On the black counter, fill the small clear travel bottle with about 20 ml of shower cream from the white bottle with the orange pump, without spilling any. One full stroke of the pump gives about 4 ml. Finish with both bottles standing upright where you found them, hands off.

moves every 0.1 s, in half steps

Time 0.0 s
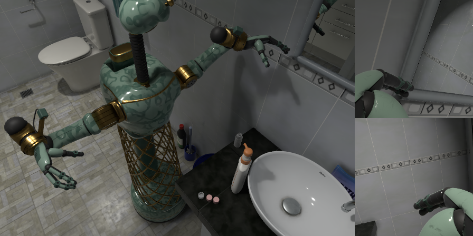C549 R427643334585552501509486401081t513490603i518589604m503590605e376675375 L575619419562539432423511437080t513510603i518411604m503411605e547636476

R499500502 L501500504
R499494502 L499496502
R501482504e500482500 L499484502e501482498
R501466504e499466502 L501468504e502466501
R499454504e500456500 L501456504e500456500
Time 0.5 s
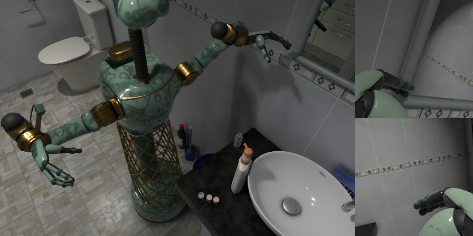C549 R427637334585552501509487401081t513490603i518589604m503590605e376671375 L575613419562539432423511437080t513510603i518411604m503411605e547632476

R499446504e502450494 L501448504e497452497
R501450503e502452494 L499450502e497454497
R501460503e501460498 L499460502e501460498
R501462503e500462500 L499462502e500462500
R501464503e499464502 L501464504e500462500
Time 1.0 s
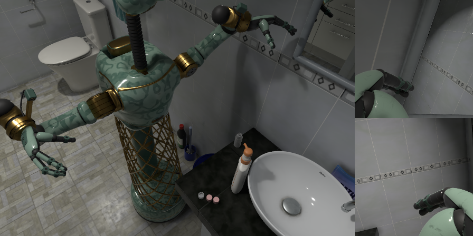C549 R427626334585552501509487401081t513490603i518589604m503590605e376658374 L575602419562539432423511437080t513510603i518411604m503411605e546620475

R499466504e499464502 L501466504e502464501
R499472504e497470508 L501474504e504468501
Re497484508 L501488504e504482501
hold
L499500502
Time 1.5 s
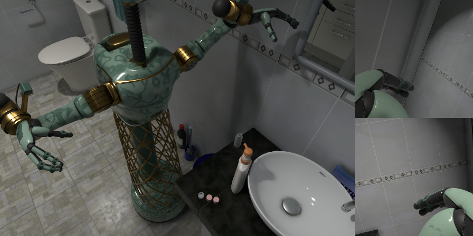C549 R427621334585552501509487401081t513490603i518589604m503590605e376652376 L575596419562539432423511437080t513510603i518411604m503411605e547614476

hold
hold
hold
Rt512507502i500505498m500502500
Rt538530498i502515492m500512498 L501500504
Rt550556484i503522487m500526491
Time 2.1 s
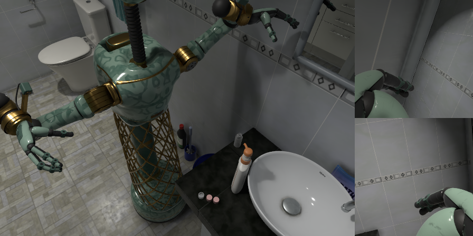C549 R427620334585552501509487401081t519492604i518591603m503591605e376652376 L575596419562539432423511437080t513510603i518411604m503411605e547614476

Rt537574467i504525481m500532484
R501498503t504572461i503518485m500526484
Rt487549471i502510490
Rt486523486m500506494
Rt491508496i500499500m501500500
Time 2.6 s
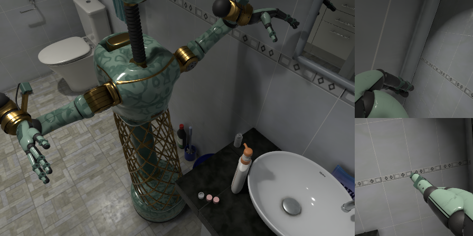C549 R427620333585552501509487401027t557581565i522616587m503627588e376652375 L575596419562539432423511437080t513510603i518411604m503411605e547614476

Rt497501500i499480508m501486509
Rt501498503i498462506m501463513
Rt501497503i498458498m500452507
Rt503496503i499473494m500460499
Rm500479495
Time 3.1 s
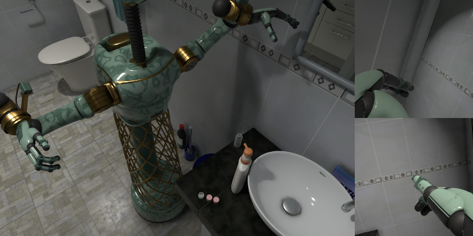C549 R427620334585552501509487401000t553582566i520575592m504586599e376652375 L575596419562539432423511437080t513510603i518411604m503411605e547614476

Rt501498501i500495497m500491496
Rm500496497
Ri499491494m500489494 L499500502
R510502508496498501500i499489494m500487493 L493502483501502496500
R526504511494494500500i500489494m500488493 L489502460506506489500
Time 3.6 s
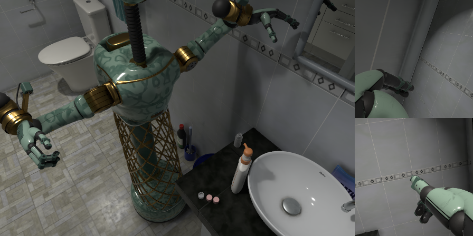C549 R428620334585552501510485402000t554580567i519562585m504564590e376653376 L575596417562539432423512437080t513510603i518411604m503411605e547613475

R540506514491490501500i500490493m500490492 L483504435508510484500
R549510517487488500500i500492492m500491491 L478508418507512481500
R557514520485486501500i500493492m500492491 L477514409506514477500
R562516524483484500500i500494492m500493491 L475520407503516473500
R562518524481482500500i500495491m500494491 L478528412498520474500
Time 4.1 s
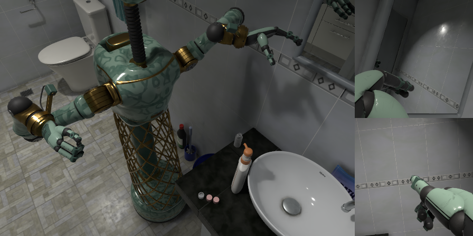C549 R442624338584553504522474406000t554580567i519549574m504550577e376654376 L569599394561531427421532447080t513510603i518411604m503411605e546607462

R560520523480482502500i500495491m500494490 L480536417495522473500
R557520524480482502500i500495491m500494490 L485542427488522473500
R556522522481482500500i500495491m500495490 L488548437485522476500
R554524521481482500500i500498496m500498495 L491554448483520477500
R552524520480482502500i500500499m501500500 L493560459480520478500t500499500
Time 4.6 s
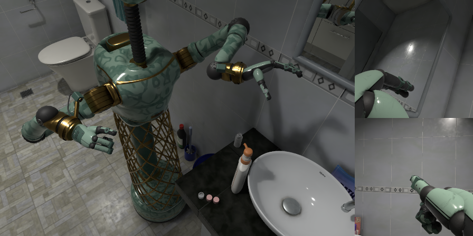C549 R456629343583555508536459416000t554580567i519542561m504542563e377655376 L565609374552511415421545458080t513510603i518411604m503411605e548611448

R550524520480482502500t498501500i500500499m500500499 L497564473477520481500i500501500m500501500
R550524520481484500500t497502500i500500498m500500498 L500568483476520483500m500502500
R550526520481484500500t496502499i500500497m500500497 L500574494473518486500e522560467
R548526519480482502500t496502499i500500496m500500496 L501580504470518488500t500499501i500501501m500502500
R548528519480482502500t496502499m500500496 L500586517470516489500
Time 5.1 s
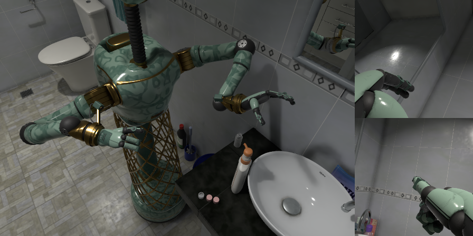C549 R472637348580558512550444434000t550582566i519542558m505542560e378652372 L564630368534480408422549461080t513509603i518412604m503412605e554625439

R548528519480484502500t496502499i500500496m500500495 L498592529468512493500t500498501i500502501m500502500e513584475
R547528518480484502500i500500496m500500496 L497594539470510500500e519614500
R548530519482482502500i500500496m500500496 L496592549473506503500t500498500i500502500m500502500e514628528
R548532519482482502500i500501496m500501496 L496590560479500505500t500495501i500504501m500502500e501626545
R548532519481484500500t499500500m500501496 L495586564484496509500t500498500i500501500m500502500e488616553
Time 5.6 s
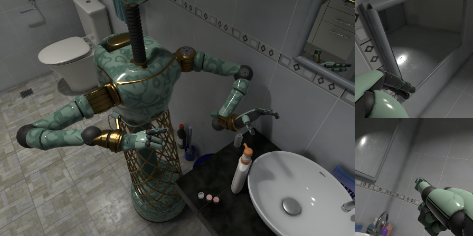C549 R485646352577562514561435454000t546584565i519542552m504542554e384644363 L563655379528456414419538455078t513506604i518416606m503415605e557655442

R548532519480484502500i501501496m500501496 L490582566487494512500t500494501i500502501m500502500e476602555
R547534518480482502500m500501496 L485580569490492516500t500499500i500501500m500502500e470590557
R548534519480482502500i501501496m500501496 L482578570496490518500t500497500i500502500e463578559
R549534517480482502500i500501496m500501496 L482576570501488522500t500501499i500499499m500502500e458566560
R549536517479484499500m500501496 L479574571504486525500i500498499e454554560
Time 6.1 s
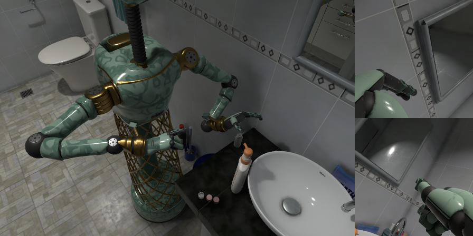C549 R499656357574566516567430478000t546584565i520540549m505541551e397642352 L559676397542456421419522445070t513502605i518420607m503417605e548679458

R551538518479484499500i500502497m500501496 L477572572506484525500t499500500m500502500e450546559
R553540518480484502500m500501496 L475570572510486525500e451536557
R555542519480484502500m500502496 L476572570516488527500t500498500m500502500e455526556
R555542517480482502500m500502496 L476574568518490527500i500497498e456516553
R555542517480482502500m500502496 L475574565518492527500t500497500i500495498e454510552
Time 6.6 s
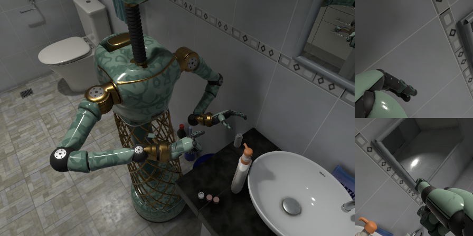C549 R513666362571568515569428500000t546584565i519540548m505539548e414649345 L554695415559475423422510438068t513501605i517420607m504420605e535687475

R555544519483486500500 L476576562519496526500t500485501i500503501m500506500e454504552
R555544519485486501500 L480580559519502524500t500499500i500499498m500502500e459498549
R551540518485486501500 L485584554518510521500t500497500i500498499e474492539
R548536515487490502500 L489586549517516519500t500491499i500501500m500504500e487490525
R540532512491494501500 L494580542512520515500t500503499i500500499m500501500
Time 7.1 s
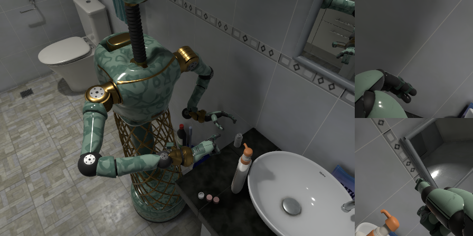C549 R529678366568572515568430521000t546584565i519540548m505538545e432654344 L549718431559502419419503441061t513495605i517420606m504423605e526686486

R532526511 L497572533507520511500t500503500m500501500
R525520509 L498556523504518506500
R517514506 L499538515503514503500t500503500i500502499
R507508505 L497520508501508503500
hold
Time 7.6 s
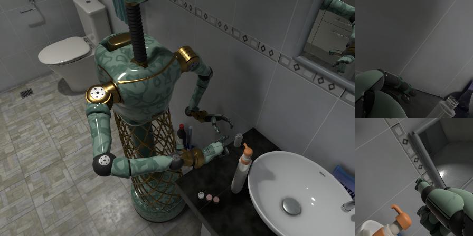C549 R537684369568572514568431525000t546584565i519540548m505538545e439659346 L549734438544510411410500456060t512497605i517424605m504424605e525687486

hold
L498500499
hold
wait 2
R496500501 L496498501
R494498500
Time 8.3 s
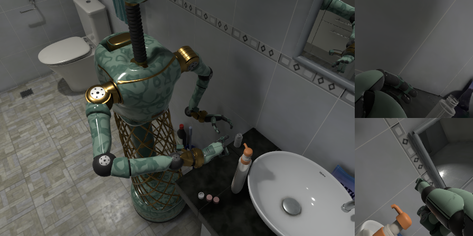C549 R537684369568572514568431524000t546584565i519540548m505538545e439659346 L549734438544510411410500455060t512497605i517424605m504424605e525687486

hold
hold
hold
L510498495
L524496491
L533496484
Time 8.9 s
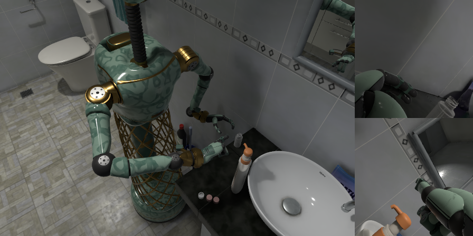C549 R537684369568572514568431524000t546584565i519540548m505538545e439658346 L551734437544510411410500456060t512497605i517424605m504424605e527686486

L538498475i500501500
L536498468t500496500i500504500m500502500
L531500464t500497500m500503500e509504486
L524502466m500501500e505506487
L516502474t500493500i500505500m500503500e503506486
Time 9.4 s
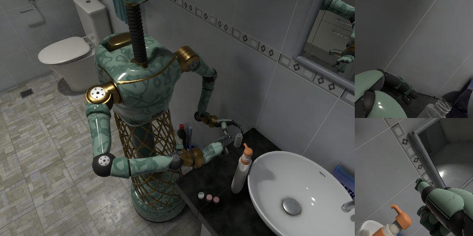C549 R537684369568572514568431524000t546584565i519540548m505538545e439658346 L561734428544510411410500456055t513494605i517428605m504426605e530687482

L509500480t500499500i500501500m500501500
L505500485t500495500i500504500m500503500
Lt500499500i500501500m500503500
Lt500496500i500503500m500501500
Lt500498500i501503500m500503500
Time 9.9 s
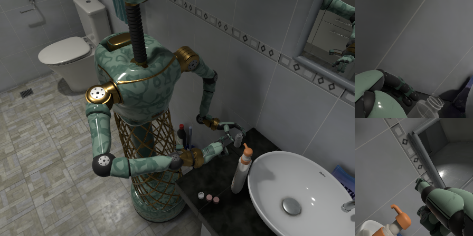C549 R537684369568572514568431524000t546584565i519540548m505538545e439658346 L563734425544510411410500456046t513489605i517432605m504429605e530687480

Lt500496500i501505500m500505500
Lt500496500i500505500
L498500499t500496500i500505500m500505500
Lt500496500i500504500m500505500
Lt500496500i500504500m500505500
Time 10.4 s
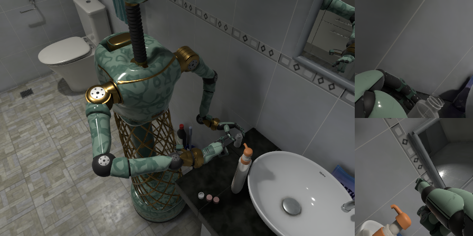C549 R537684369568572514568431524000t546584565i519540548m505538545e439658346 L563734425544510411410500456035t513485605i518438605m504436605e530688480

Lt500496500i500504500m500505500
Lt500496500i500504500m500505500
Lt500495500i500504500m500505500
Lt500495500i500504500m500505500
Lt500499500i499500500m500501500
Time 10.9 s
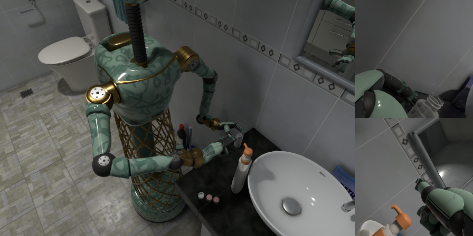C549 R537684369568572514568431524000t546584565i519540548m505538545e439658346 L563734425544510411410500456026t513481605i518443605m504442606e530688480

Lt500493498i500503499m500501499
Lt501488497i500506499m500503499
Lt501485496i500508498m500504498
hold
Li499510497m500506498
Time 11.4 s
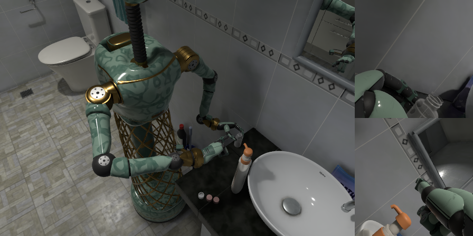C549 R537684369568572514568431524000t546584565i519540548m505538545e439658346 L563734425544510411410500456024t513479604i518443605m504442605e530688480

Lt501486497
hold
hold
R504500501 L496486499
R511500504 L496470494
